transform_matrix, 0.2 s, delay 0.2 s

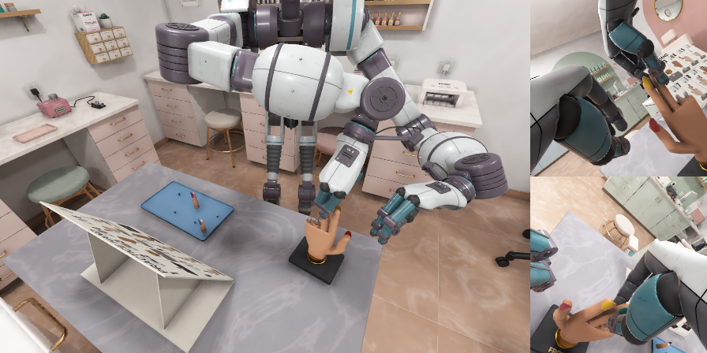R 712 118 225, -8 -18 -98, 86 -52 3, 2, tips 22 42 152, 24 73 154, 9 55 78. L 748 240 193, 36 -57 -74, -40 63 -67, 10, tips 22 -43 153, 30 -73 155, 6 -73 155. Base. Camera 1125 47 646, -77 -13 -62, -13 99 -6
right matrix: 0.511 0.856 -0.076 0.712 0.836 -0.516 -0.185 0.118 -0.197 0.031 -0.980 0.225; gripper: 0.002; thumb: 0.022 0.042 0.152; index: 0.024 0.073 0.154; middle: 0.009 0.055 0.078
left matrix: -0.846 -0.398 0.355 0.748 -0.533 0.628 -0.567 0.240 0.002 -0.669 -0.743 0.193; gripper: 0.010; thumb: 0.022 -0.043 0.153; index: 0.030 -0.073 0.155; middle: 0.006 -0.073 0.155
base: 0.000 0.000 0.000

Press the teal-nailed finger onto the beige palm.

right matrix: 0.511 0.856 -0.076 0.712 0.836 -0.516 -0.185 0.118 -0.198 0.031 -0.980 0.223; thumb: 0.022 0.041 0.152; index: 0.024 0.074 0.154; middle: 0.009 0.055 0.079
left matrix: -0.846 -0.397 0.356 0.748 -0.533 0.628 -0.566 0.240 0.001 -0.669 -0.743 0.194; middle: 0.006 -0.074 0.155
